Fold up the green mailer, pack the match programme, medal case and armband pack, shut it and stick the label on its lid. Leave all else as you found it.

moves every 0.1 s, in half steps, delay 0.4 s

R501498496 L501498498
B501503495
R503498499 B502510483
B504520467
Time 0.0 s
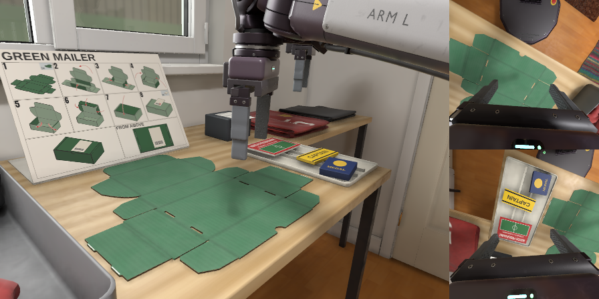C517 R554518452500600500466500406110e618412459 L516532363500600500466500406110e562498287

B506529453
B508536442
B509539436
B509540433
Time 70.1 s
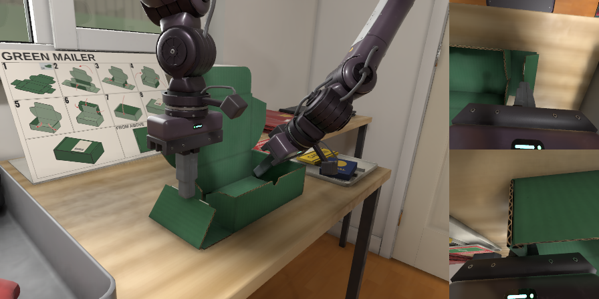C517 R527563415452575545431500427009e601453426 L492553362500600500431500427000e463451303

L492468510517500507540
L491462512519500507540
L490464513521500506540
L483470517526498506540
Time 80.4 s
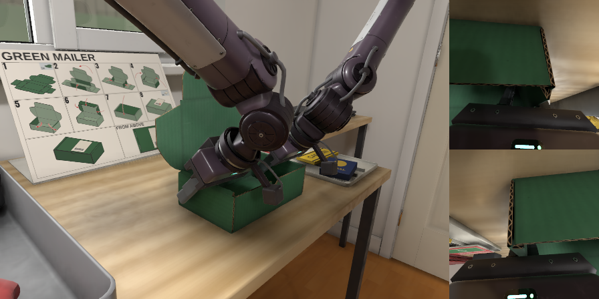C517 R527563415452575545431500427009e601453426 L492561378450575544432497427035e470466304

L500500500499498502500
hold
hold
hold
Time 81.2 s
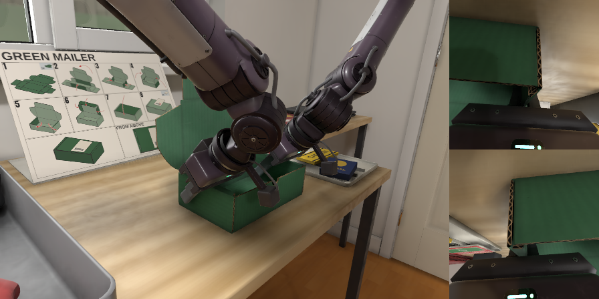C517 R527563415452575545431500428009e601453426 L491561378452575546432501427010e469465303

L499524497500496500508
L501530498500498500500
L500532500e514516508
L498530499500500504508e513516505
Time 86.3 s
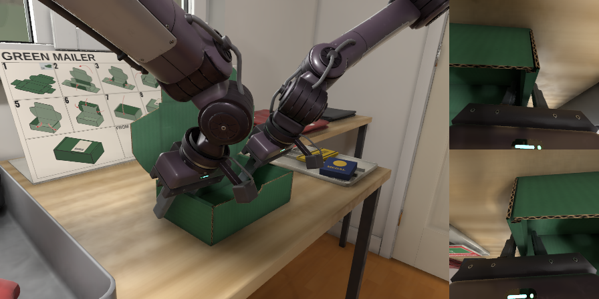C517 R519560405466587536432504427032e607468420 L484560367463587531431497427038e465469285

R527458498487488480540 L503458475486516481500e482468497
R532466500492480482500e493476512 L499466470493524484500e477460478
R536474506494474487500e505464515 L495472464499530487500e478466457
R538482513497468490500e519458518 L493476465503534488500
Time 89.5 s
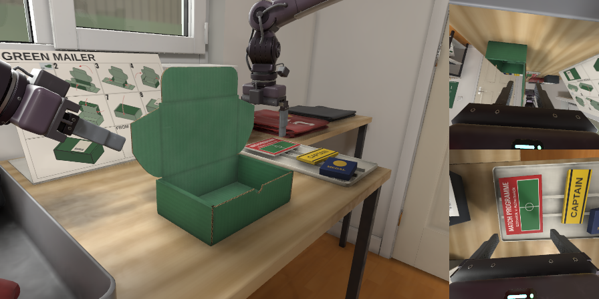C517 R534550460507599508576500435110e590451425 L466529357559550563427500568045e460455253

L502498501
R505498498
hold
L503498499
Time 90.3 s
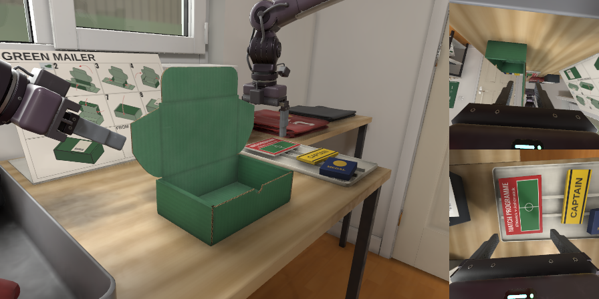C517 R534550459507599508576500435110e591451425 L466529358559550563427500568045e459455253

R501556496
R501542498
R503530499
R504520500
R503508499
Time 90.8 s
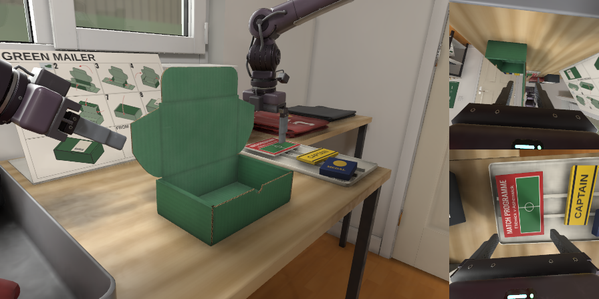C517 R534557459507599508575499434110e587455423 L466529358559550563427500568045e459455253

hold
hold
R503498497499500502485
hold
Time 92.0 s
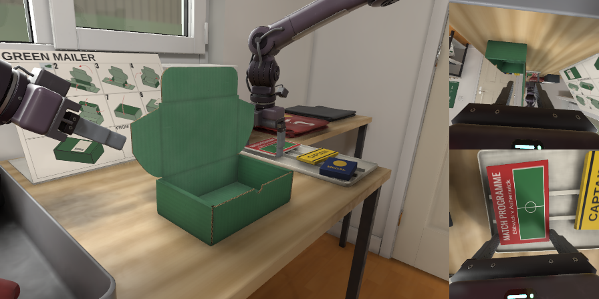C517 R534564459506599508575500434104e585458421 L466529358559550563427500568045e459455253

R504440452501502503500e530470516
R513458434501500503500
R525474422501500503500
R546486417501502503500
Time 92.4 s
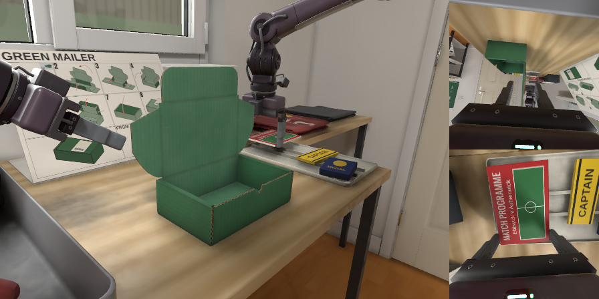C517 R533553457506599509575502434104e592452425 L466529358559550563427500568045e459456253

R562490419
R568490422499500502500
R561492421499500502500
R537494422
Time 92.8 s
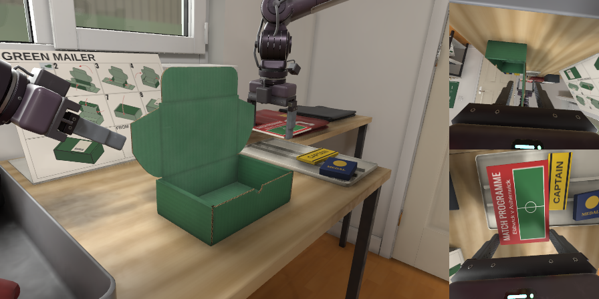C517 R539546440503599511574504433104e605450427 L466529358559550563427500568045e459455253

R508496421502500501500
R473496422e454510503
R447498423e417498508
R431500425500502500500e393488505
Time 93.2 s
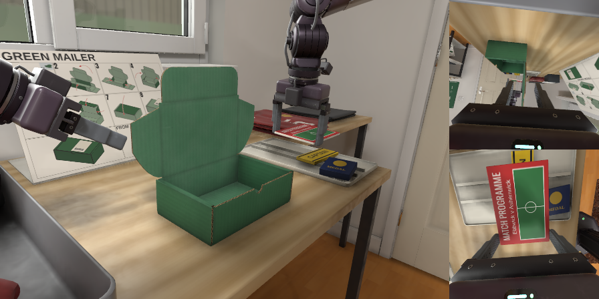C517 R551545423502599511574506433104e617449426 L466529358559550563427500568045e459456253

R425500423501502503500e381480496
R425498423e379476486
R427498424501500503500e381478474
R428500426e390490463
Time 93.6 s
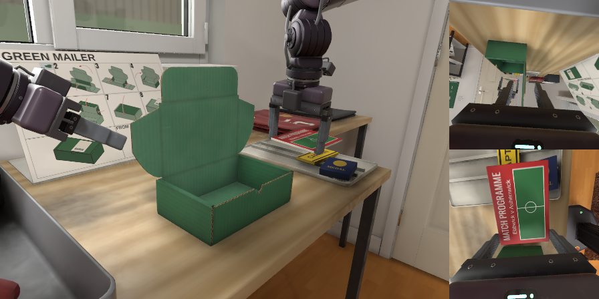C517 R540545406501599511574507433104e602449427 L466529358559550563427500568045e459455254

R428500426501500503500e396490454
R426498425e399490445
R426498425501500503500e410502439
R427500424e415498432
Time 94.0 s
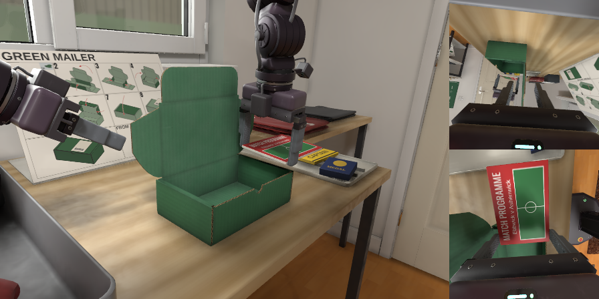C517 R523545389500599512573508432104e576445422 L465529357559550563427500568045e459455253

R434500428501500503500e421492428
R461496458e454494454
R490496487
hold
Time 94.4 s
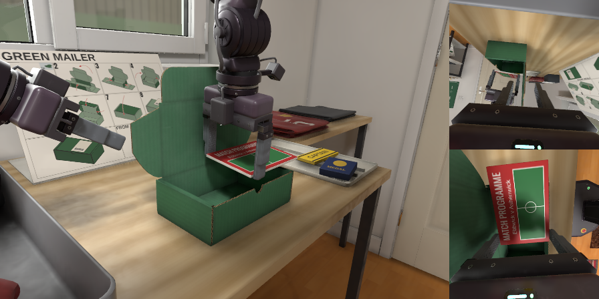C517 R506545373499599513573510432104e555444408 L465529358559550563427500568045e459455253

hold
hold
hold
R495512507497500503500
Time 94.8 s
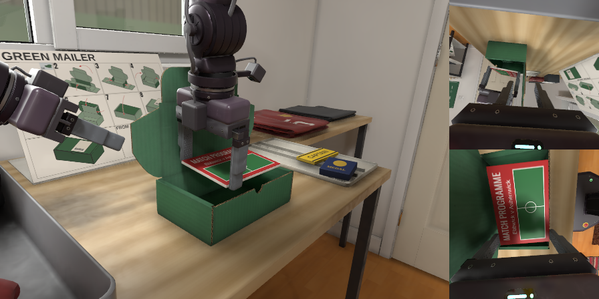C517 R501545367498599514573511432104e549443403 L466529357559550563427500568045e459456253

R490524515491500507500
R495530513484500509500
R502532505481498510500
R504532500481498510500
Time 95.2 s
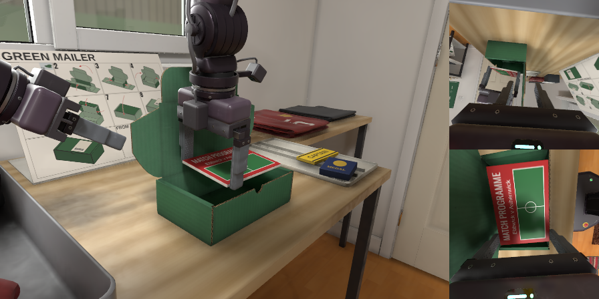C517 R500546368497599513573511432104e550443404 L465529357559550563427500568045e459455253

R503528499482498508500
R503520499484500507500
R502512501489500506500
R502506501492500503500
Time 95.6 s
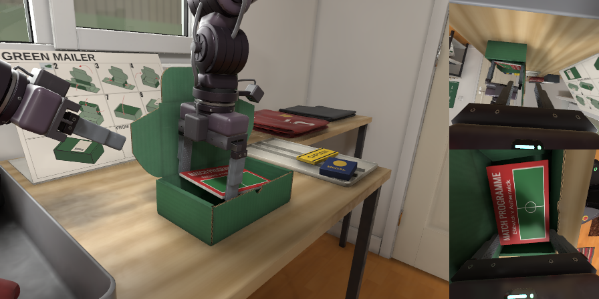C517 R499554369490600499573506432104e557448409 L466529358559550563427500568045e459456253

hold
hold
hold
R502500501502500501510
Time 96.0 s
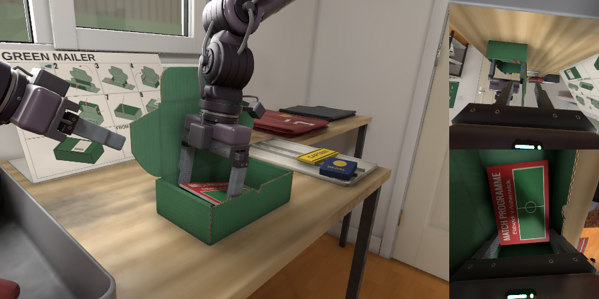C517 R499557369487599490573503431104e562451412 L466529357559550563427500568045e459455253

R502500501502500501503
hold
hold
hold
hold
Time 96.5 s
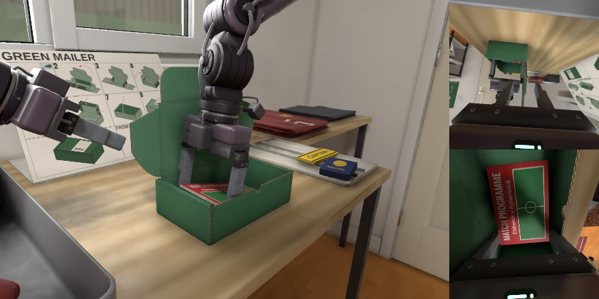C517 R499557369487599490573503431104e562451412 L466529357559550563427500568045e459456253

hold
hold
R504500500500500500488
hold
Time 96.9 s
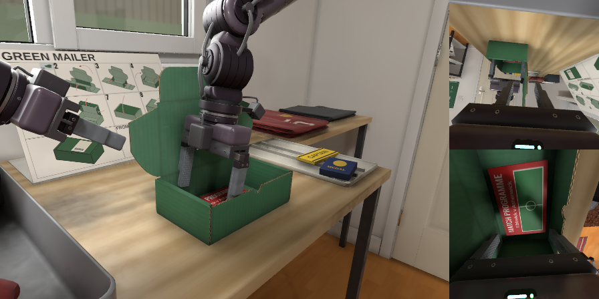C517 R499557369487599490573503431107e562451412 L466529358559550563427500568045e459456253

R502500501
hold
R506484500
R513458501e507472514
R526442506502498501500
R544444513501496498500
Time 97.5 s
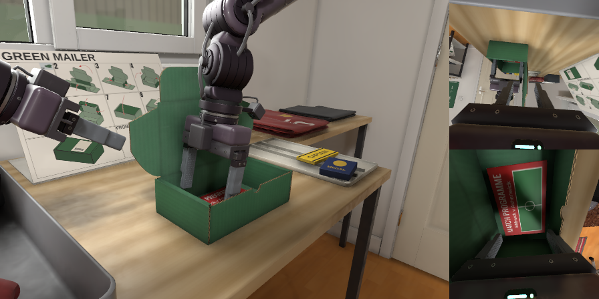C517 R499557369487599490573502431095e562451412 L466529358559550563427500568045e459456253

R561456526501496498500
R572472541501496498500
R578486557501496498500
R576494564501496498500e574476531
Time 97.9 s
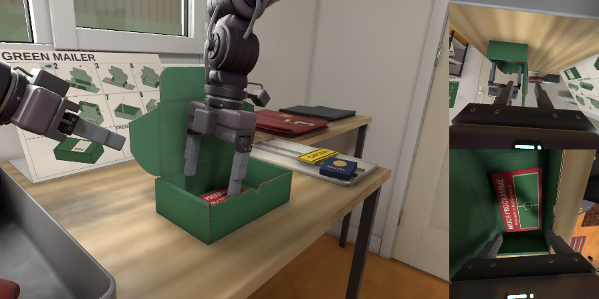C517 R503548370487599490573503432095e566444417 L465529357559550563427500568045e459456253

R574498568501496496500
R573498572501496496500
R572498574501496498500
R572500574503496499500
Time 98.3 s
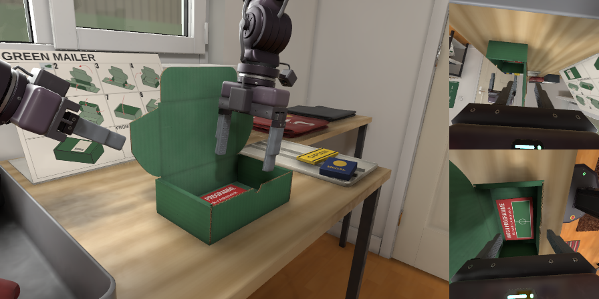C517 R519543381489599491575503434095e583439425 L466529358559550563427500568045e459456253

R572500574e574482504
R572500574501498498500e574484499
R571500569501496496500e569492495
R576506563501496496500e571506489
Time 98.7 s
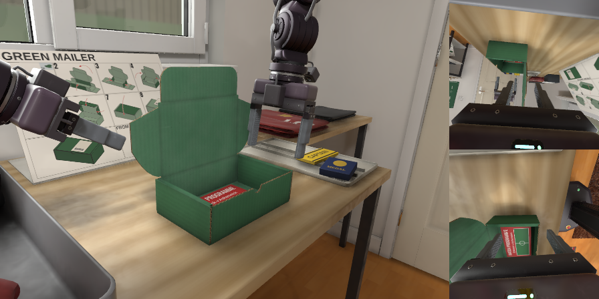C517 R534542397491599491577502437095e602436429 L466529358559550563427500568045e459456253

R581510556503496497500e577510485
R587516547503494497500
R590520538503494497500
R593524532503494497500
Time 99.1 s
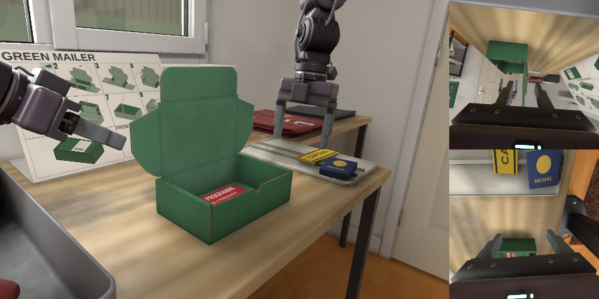C517 R550543413492599492579501439095e620434428 L466529358559550563427500568045e459455254

R573520523501496496500
R535508510
hold
R498498499
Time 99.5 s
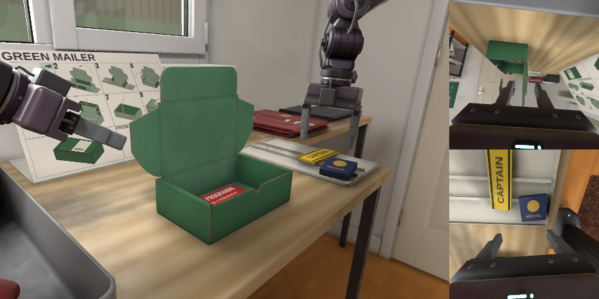C517 R570547423495600494582501442095e636435422 L466529358559550563427500568045e459456253

hold
hold
R501512496512500492486
R501526498524502484500
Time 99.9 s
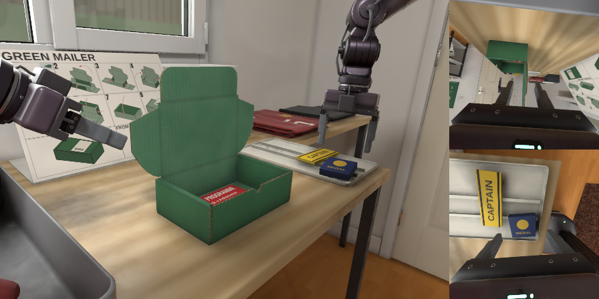C517 R576549425496600494582500443095e639435421 L466529358559550563427500568045e459456254

R497532497526502482500e437522522
R497532497526502484500
R499534497517500490500
R501536498
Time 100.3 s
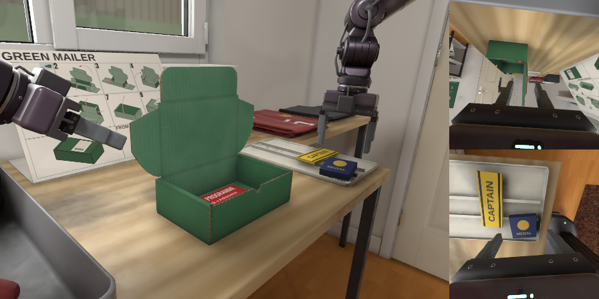C517 R577551425501600500582500443095e633436423 L466529358559550563427500568045e459456254

R503532499
R503522499
R503510499
hold
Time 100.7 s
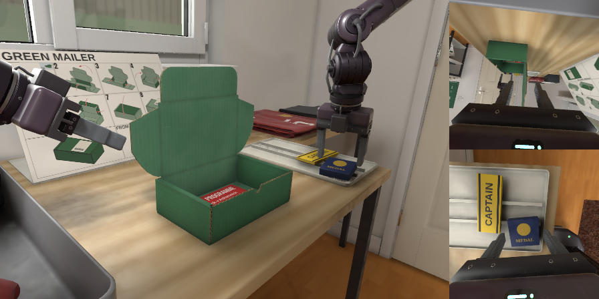C517 R576559425511598515582500442081e623441426 L466529358559550563427500568045e459456253

hold
hold
hold
R501498498500500500479
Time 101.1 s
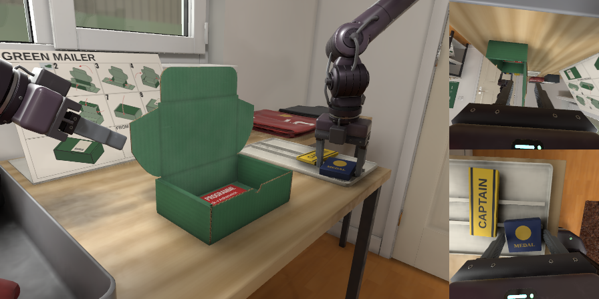C517 R576563425511598515582500442081e622443426 L466529358559550563427500568045e459456253

hold
hold
hold
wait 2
R500494500
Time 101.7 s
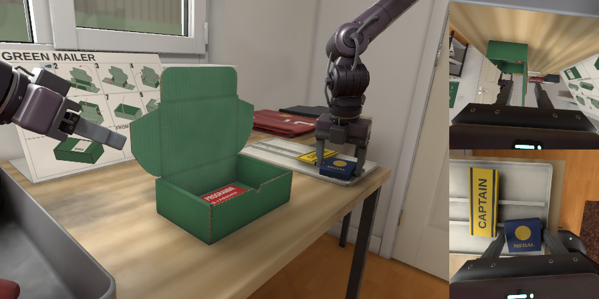C517 R576563425511598515582500442070e622443426 L466529358559550563427500568045e459456254

R498466499499502502500
R493438497499502504500
R477432493498504506500
R459440490496506505500
R439456486495506507500e461484510
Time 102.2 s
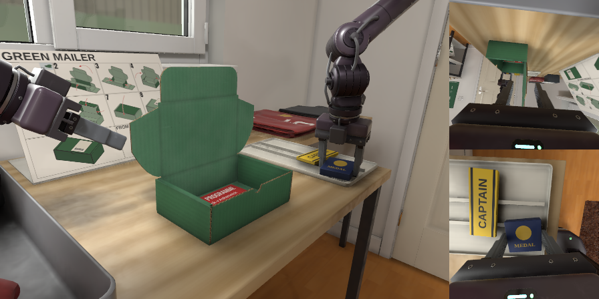C517 R576562425511598515582500442069e624441426 L466529358559550563427500568045e459456254

R423470478494506509500e444492512
R416480467497506507500
R417486454497506507500
R422492443497504507500
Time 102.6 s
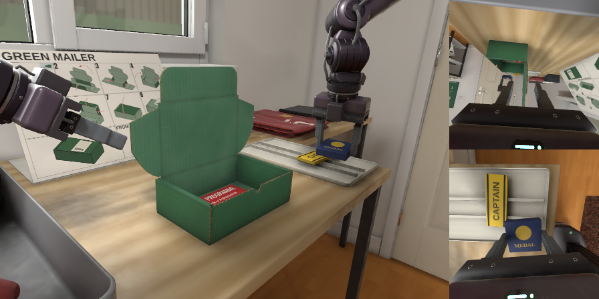C517 R569548423507599512579502439069e624437427 L466529358559550563427500568045e459456254

R427498434496502505500
R429500431497502503500e413510498
R430500431499502504500
R431500430499502504500
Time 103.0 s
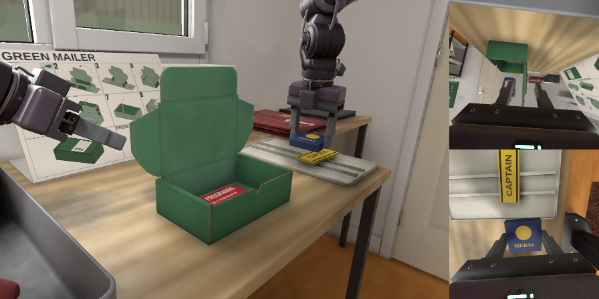C517 R550544416501600509576505436069e609439429 L466529358559550563427500568045e459456253

R431500430498504506500
R429500429
R430500431499502504500
R431500430498502506500e420512462
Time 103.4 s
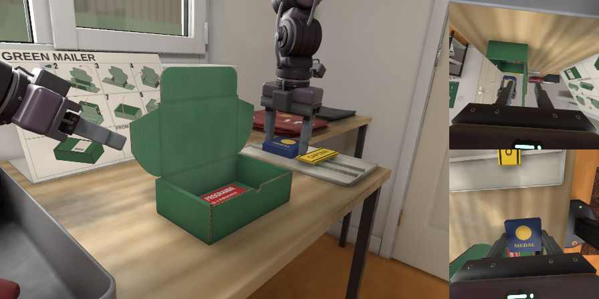C517 R534545400499600507575505434069e590442427 L466529358559550563427500568045e459456253

R435498436498502506500
R462498461
hold
R504498500
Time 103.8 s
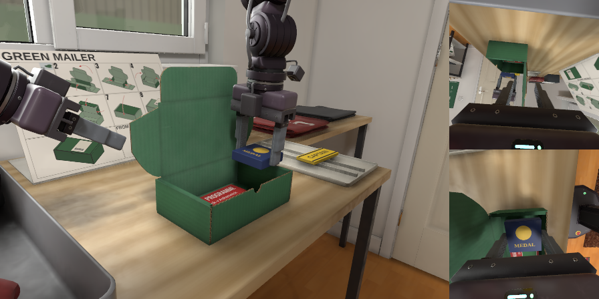C517 R518545385496600506573507432069e572446420 L466529358559550563427500568045e459456253

hold
R501502503
R492516510500502500500
R486536514500504500500
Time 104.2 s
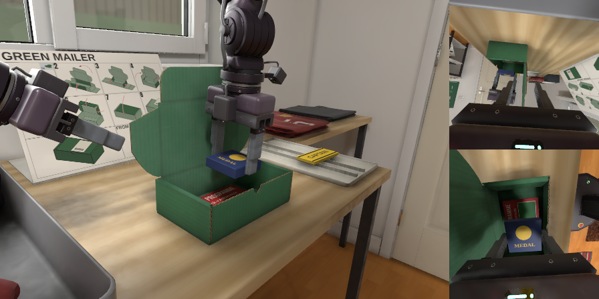C517 R510545378495600505573507432069e567447417 L465529357559550563427500568045e459456253

R491558512498504499500
R498570506
R501556503498500499500
R504534501
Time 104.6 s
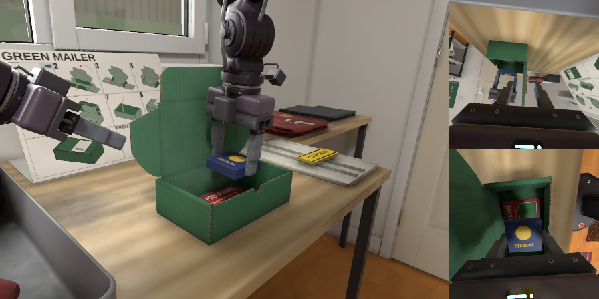C517 R509548379495600505572507431069e566449416 L466529357559550563427500568045e459456253

R503518499
R503508499
hold
hold
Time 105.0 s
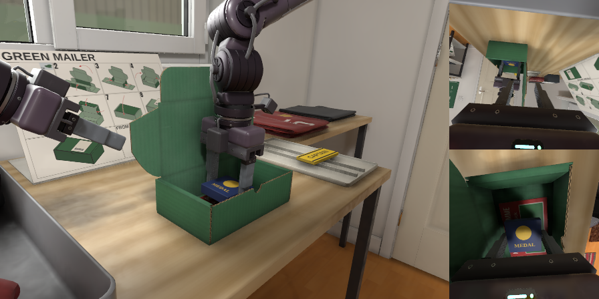C517 R508561380496600503571505430069e565456413 L466529358559550563427500568045e459455253

hold
hold
R502500501500500500510
hold
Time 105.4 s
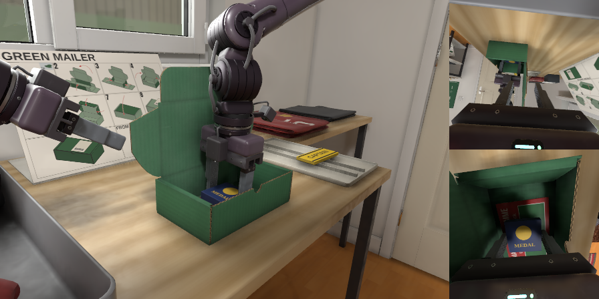C517 R508563380496600504572505430069e565456412 L466529357559550563427500568045e459456253

hold
hold
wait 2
R505480498
R506446496e500472511
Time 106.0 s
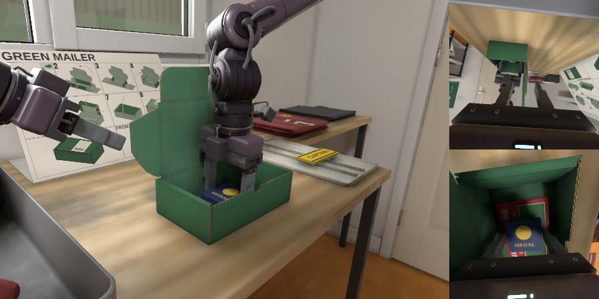C517 R508563380497600504572505430079e565456412 L465529358559550563427500568045e459456253

R515428500e509458521
R532428506
R551440518
R567454531
R577472544499502497500
